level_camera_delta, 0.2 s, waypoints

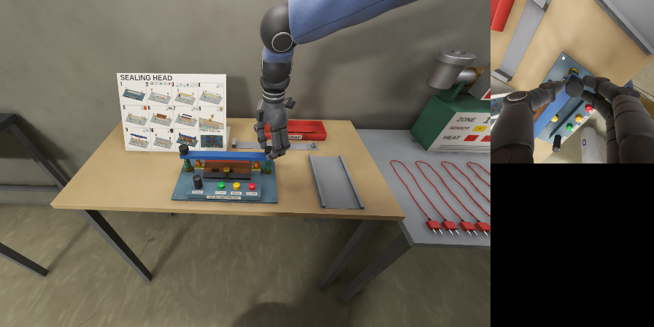R 77 452 546, 0 100 0, 51 0 -86, 33, tips 0 -28 177, 15 27 178, -15 27 178. Base. Head -4 43. Camera 573, 0 69 72, 100 0 0

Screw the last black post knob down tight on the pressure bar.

R499499499500458500499t500501500i500500500m500500500 B500500500
